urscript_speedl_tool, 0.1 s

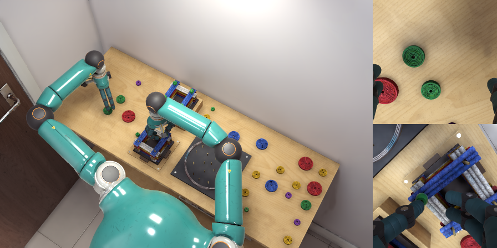R -131 1495 774, 0 100 0, -94 0 -35, 26, tips 0 -22 146, 12 21 146, -12 21 146. L -375 1534 987, -1 100 0, -36 0 93, 126, tips 0 75 146, 12 -74 147, -12 -74 147. Base. Camera 1612, -2 88 48, 100 2 0

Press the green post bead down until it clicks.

speedl(in_tool([-0.003, 0.006, 0.022, 0.00, 0.00, 0.00]), a=5) # right
rq_move(203) # right
set_thumb([0.000, 0.000, 0.000]) # right
set_index([0.000, 0.000, 0.000]) # right
set_middle([0.000, 0.000, 0.000]) # right
speedl(in_tool([0.000, 0.000, 0.000, 0.00, 0.00, 0.00]), a=5) # left
rq_move(0) # left
set_thumb([0.000, 0.000, 0.000]) # left
set_index([0.000, 0.000, 0.000]) # left
set_middle([0.000, 0.000, 0.000]) # left
set_base([0.000, 0.000, 0.00])
